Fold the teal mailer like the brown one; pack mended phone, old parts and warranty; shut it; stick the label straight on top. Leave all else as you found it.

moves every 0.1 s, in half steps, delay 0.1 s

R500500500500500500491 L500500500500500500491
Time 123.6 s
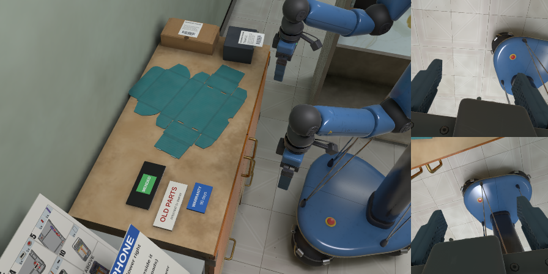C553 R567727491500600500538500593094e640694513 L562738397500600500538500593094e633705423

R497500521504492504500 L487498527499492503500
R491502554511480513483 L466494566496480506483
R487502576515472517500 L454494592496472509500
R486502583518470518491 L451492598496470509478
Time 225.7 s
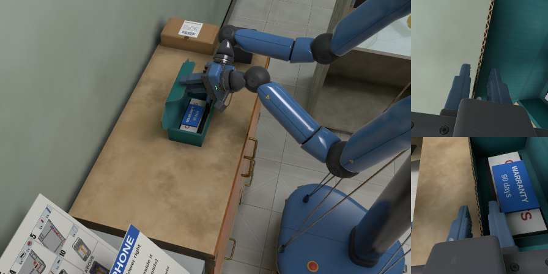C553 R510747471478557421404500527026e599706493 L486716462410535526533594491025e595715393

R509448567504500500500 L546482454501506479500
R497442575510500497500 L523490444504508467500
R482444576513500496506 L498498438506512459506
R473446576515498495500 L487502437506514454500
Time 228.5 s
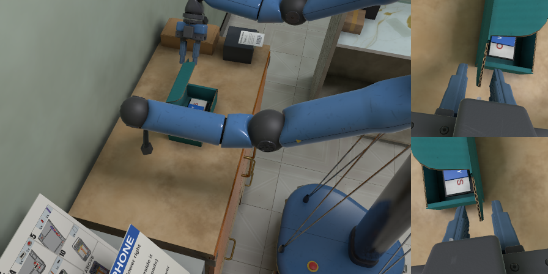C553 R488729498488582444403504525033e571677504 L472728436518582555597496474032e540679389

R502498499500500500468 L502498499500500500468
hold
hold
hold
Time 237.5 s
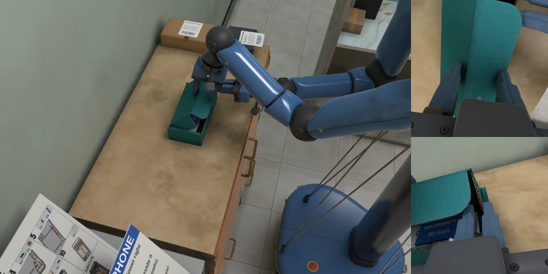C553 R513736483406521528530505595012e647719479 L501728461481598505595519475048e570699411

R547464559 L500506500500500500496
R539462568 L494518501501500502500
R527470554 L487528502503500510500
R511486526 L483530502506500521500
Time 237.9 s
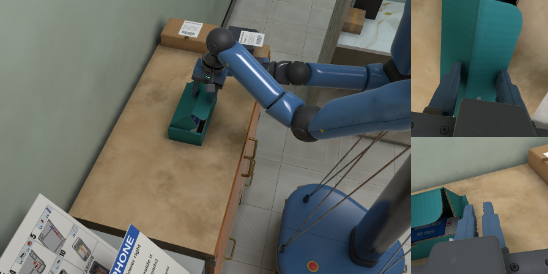C553 R522729496406521528530505595012e657718478 L500731462478597506594523475045e571700410

L486528503507500528500
L492528502507500528500
L500528500505500520497
L505530497503500510500
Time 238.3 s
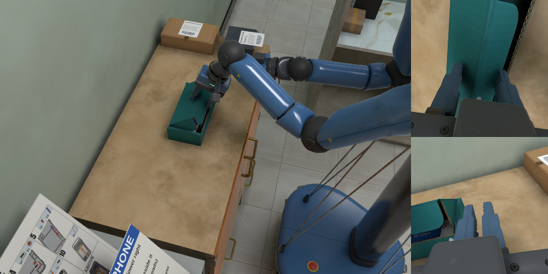C553 R522728496406520529530505595012e657718478 L499736462460591511588541477042e580706405

L510530497501500502530
L518526496500500500500
L520518495
hold
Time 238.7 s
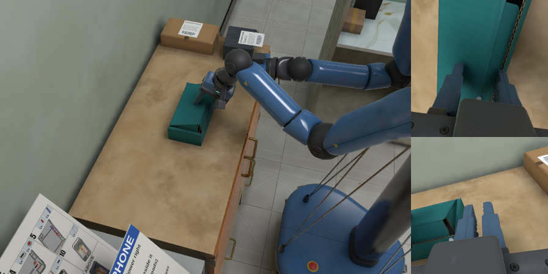C553 R522728496406521529530505595012e657718478 L502741461458590511587543477042e584709403

R502498499501500502500 L509510496497500490500
L512516496494500479500
L514520497493500472500
R498502501 L513522498493500472500
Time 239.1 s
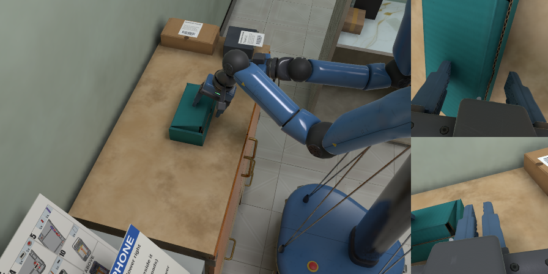C553 R522728496406520529530505595012e657718478 L504744460470595508592531476073e580707405

L510522497494500479500
L506518499
L504492498
L504448498
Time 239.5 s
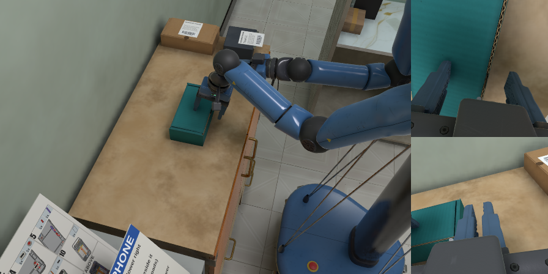C553 R522729496406520529530505595012e657718478 L506746460479598505595521475072e577705406

L501434502
L501466502
L500492500
hold
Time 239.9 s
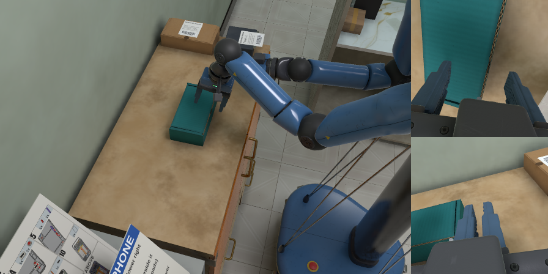C553 R522728496406520529530505595012e657718478 L506737460479598505595521475072e576704408

hold
B498503500
B493511500
B486521499
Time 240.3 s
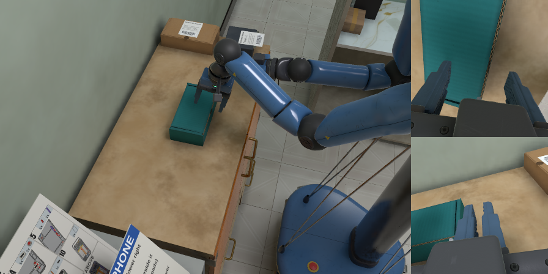C553 R523729495406520529530505595012e658718476 L506738459480598505595521475072e577704405

B481529499
B478532499
B480530499
B484523499
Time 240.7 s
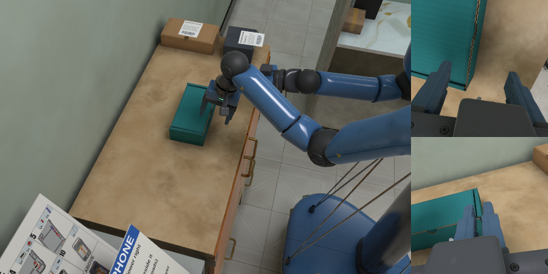C553 R528728478406519529530505595012e663718461 L512737442479598506594521475072e582704391

B491513499
hold
hold
hold
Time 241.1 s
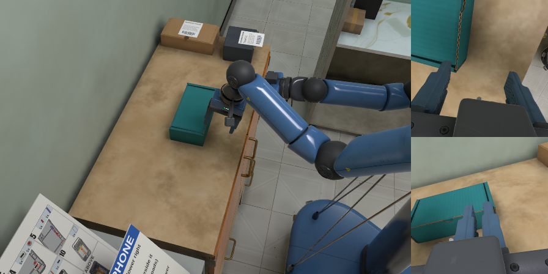C553 R530728476406520529531505595012e665718457 L513737440479598506594521475072e583704387

hold
hold
hold
hold
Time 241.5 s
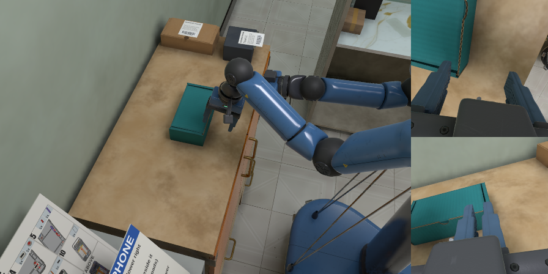C553 R530728476406520529531505595012e664718457 L513737440479598506594521475072e583704387

hold
hold
hold
R521490529480506501505 L478468504501500506482
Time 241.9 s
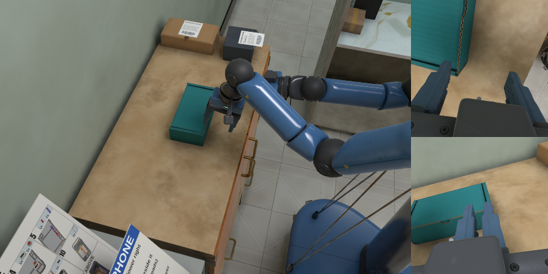C553 R530729476406520529531505595012e665718457 L513737440480598505594521475072e583704387

R543480559459514503500 L453434510504500512464
R548478570453516504500 L446422513504498513500
R548480570453516501509 L447426515503498514460
R547480571452518497500 L445426516503498514460
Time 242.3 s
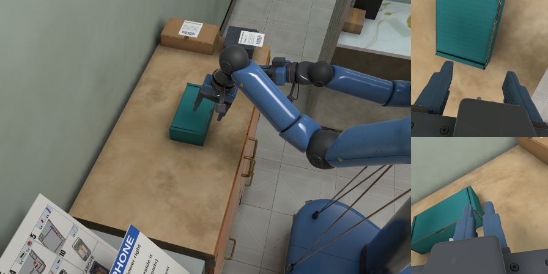C553 R540724490409529531540536584021e670717453 L502722443470595508592531476053e576697392

R547480571452518497500 L445426514503498514460
R547480568453518499500 L445426512504500513462
R548480565453520499504 L450430512504500513500
R547478566453520501500 L470456506
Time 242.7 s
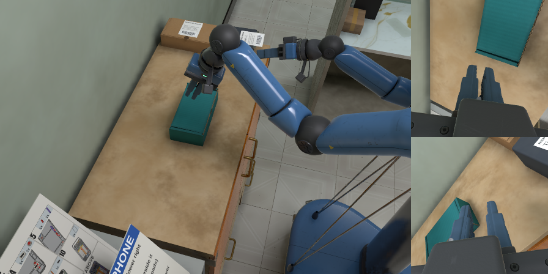C553 R550720506414542530551562559025e666717448 L490706446460591510589541478000e569689396

R547478568454520503500 L492486502
R546478569456520506500
R546478569457520513505
R545476567459520516500
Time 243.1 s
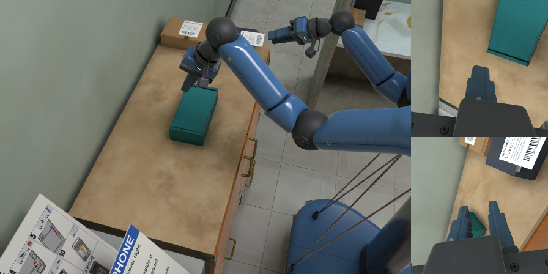C553 R561715521416547527553580526030e658719449 L489704446460591510588542478000e568688396

R545474567460520518500
R545476567458518519500
R542478562461516515500
R526486538477510507500
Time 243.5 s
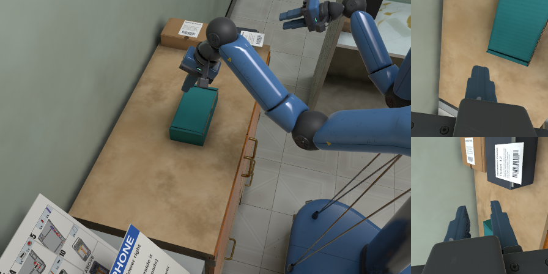C553 R571709536413544524543590492030e651719456 L489704446460591510588542478000e568688396

R508496512492502502500
R500498500
hold
hold
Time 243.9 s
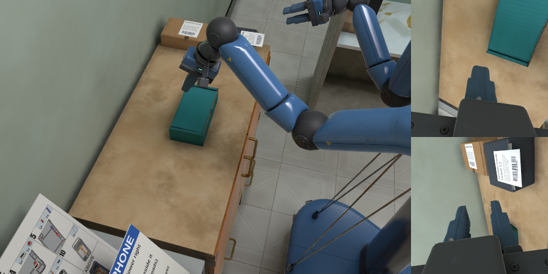C553 R572709537413544523542590488030e650719458 L489704446460591510588542478000e568688396

hold
R500506500 L501504502
R500518500e501516497 L501516502e502518499
R500532500e500534500 L500532500e502536499
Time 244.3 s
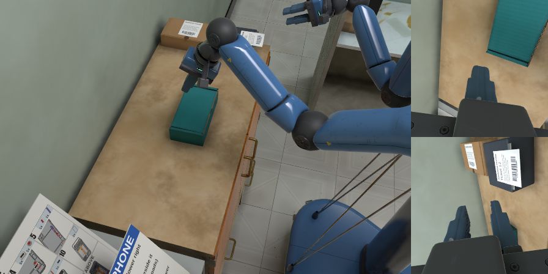C553 R572711537413544524542590488030e650720457 L489706446459591510588542478000e568690396

R500544500e501542497 L499546498e502546499
R500548500e503540496 L497548499e504544498
R500544500e501540497 L500544500e502542499
R500538500e500540500 L500538500e502542499
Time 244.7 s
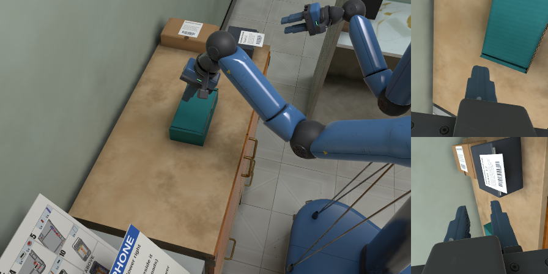C553 R571721537413544523542590488030e651730457 L489716446460591510588542478000e568699396

R500538500e500540500 L501536502e501540502
R500532500e499540503 L500530500e499538503
R500516500e498530505 L500516500e499526503
hold
